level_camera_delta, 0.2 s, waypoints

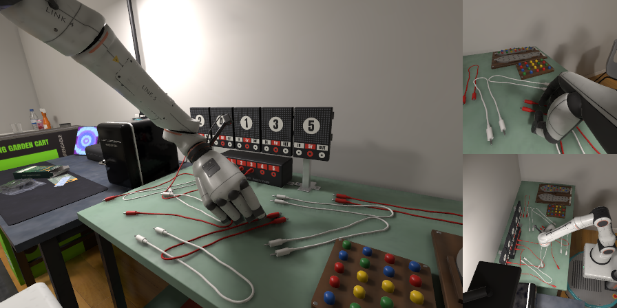R 52 294 490, 54 83 14, 24 0 -97, 3, tips 24 49 154, 25 85 157, 9 62 105, -14 57 94, -30 56 84. Base. Camera 1097, -2 28 96, 100 6 0

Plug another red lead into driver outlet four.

R519504503500499500501t500500500i500500500m500500500r500500500l500501499 B500500500
